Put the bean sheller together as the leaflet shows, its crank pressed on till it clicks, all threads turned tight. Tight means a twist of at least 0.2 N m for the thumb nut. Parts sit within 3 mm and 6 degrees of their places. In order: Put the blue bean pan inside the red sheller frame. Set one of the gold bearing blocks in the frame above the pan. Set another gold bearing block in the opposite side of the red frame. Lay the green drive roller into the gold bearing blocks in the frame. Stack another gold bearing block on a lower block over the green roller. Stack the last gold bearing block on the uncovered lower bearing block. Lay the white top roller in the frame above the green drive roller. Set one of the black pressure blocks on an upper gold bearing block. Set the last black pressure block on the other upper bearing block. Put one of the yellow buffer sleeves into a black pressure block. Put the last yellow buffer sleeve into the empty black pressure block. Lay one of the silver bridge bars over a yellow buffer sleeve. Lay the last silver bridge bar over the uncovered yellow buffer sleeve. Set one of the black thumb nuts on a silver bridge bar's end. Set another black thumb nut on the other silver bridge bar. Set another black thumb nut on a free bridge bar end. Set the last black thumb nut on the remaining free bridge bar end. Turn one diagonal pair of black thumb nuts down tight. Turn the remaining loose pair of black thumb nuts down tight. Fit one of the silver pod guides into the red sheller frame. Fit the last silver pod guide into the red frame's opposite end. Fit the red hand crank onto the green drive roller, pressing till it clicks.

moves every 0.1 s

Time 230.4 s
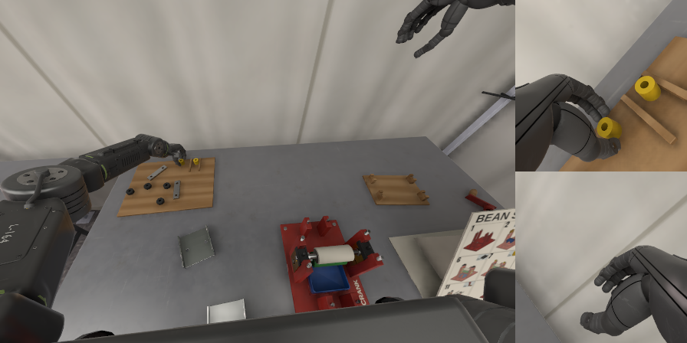C550 R582527357488596527460471587035t512515604i518563605m503563605r489564602l477565592e622539273 L419642385500600501491501400028t513481604i520440605m505441605r492466556l482467550e408569293

Lt500496500i500504500m500505500
Lt500496500i500504500m500505500
Lt500496500i500504500m500505500
Lt500496500i500504500m500505500
Lt500501500i500505500m500501500
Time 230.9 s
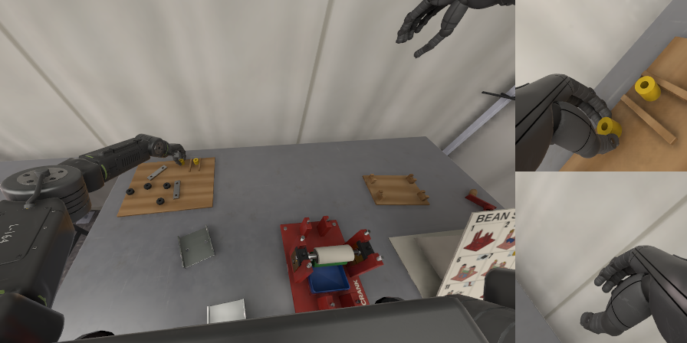C550 R582527357488596527460471587035t512515604i518563605m503563605r489564602l477565592e622539273 L419642385500600501490501400017t513477605i520446605m505447606r492466556l482467550e408569293

Li500505500m500499500
Li500505500
Lt500492498i500501499m500504499r500500499l500500499
Lt501486497i499502499m500506498r500500497l500500498
Lt501489498i499500499m500505499l501500498
